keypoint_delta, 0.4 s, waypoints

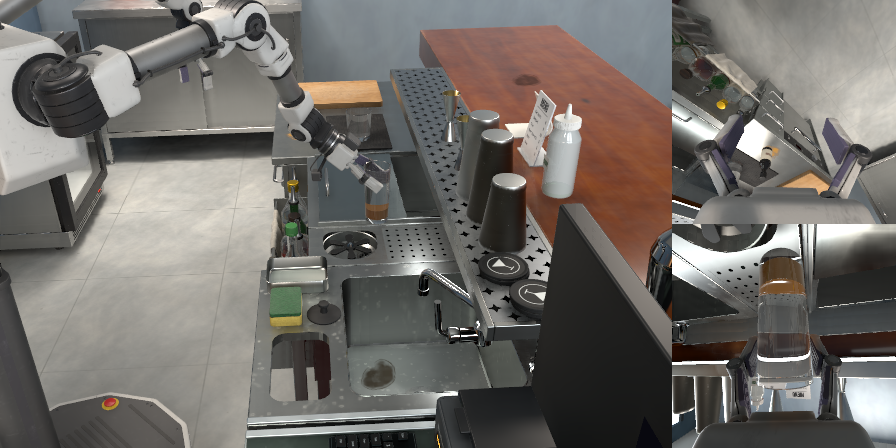R 84 724 1471, 77 63 -12, 16 -1 99, 60. L -413 616 1885, 0 100 0, -74 0 68, 96. Camera 1666, -1 50 87, 100 2 0

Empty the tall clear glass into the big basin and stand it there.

R512500425471496464502500435 L500500500500500500500500500
